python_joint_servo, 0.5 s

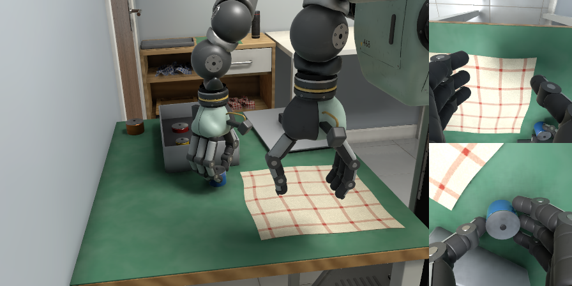R joints 115 -13 -121 77 -58 32 140, 518 113 35, -1 0 -100, 74 67 0, 33, tips 0 -24 144, 23 22 146, 0 27 147, -23 22 146. L joints 143 66 -132 131 -83 20 -34, 395 339 112, 1 -1 -100, 100 -4 1, 69, tips 0 44 145, 23 -43 147, 0 -43 147, -23 -43 147. Torso joints 605. Base. Camera 592 906 449, -8 -91 -41, -99 11 -4
right.servo_j([2.002, -0.221, -2.119, 1.343, -1.015, 0.554, 2.442])
right.gripper.move(0.033)
right.move_thumb(0.000, -0.024, 0.144)
right.move_index(0.023, 0.022, 0.146)
right.move_middle(0.000, 0.027, 0.147)
right.move_ring(-0.023, 0.022, 0.146)
left.servo_j([2.496, 1.144, -2.297, 2.278, -1.446, 0.348, -0.588])
left.gripper.move(0.069)
left.move_thumb(0.000, 0.044, 0.145)
left.move_index(0.023, -0.043, 0.147)
left.move_middle(0.000, -0.043, 0.147)
left.move_ring(-0.023, -0.043, 0.147)
torso.move(0.605)
base.move(0.000, 0.000, 0.000)

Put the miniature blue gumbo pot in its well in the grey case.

right.servo_j([2.101, -0.162, -2.062, 1.384, -1.081, 0.623, 2.409])
right.gripper.move(0.019)
right.move_thumb(0.000, -0.021, 0.144)
right.move_middle(0.000, 0.021, 0.146)
left.servo_j([2.495, 1.142, -2.297, 2.278, -1.446, 0.349, -0.586])
left.move_middle(0.000, -0.042, 0.146)
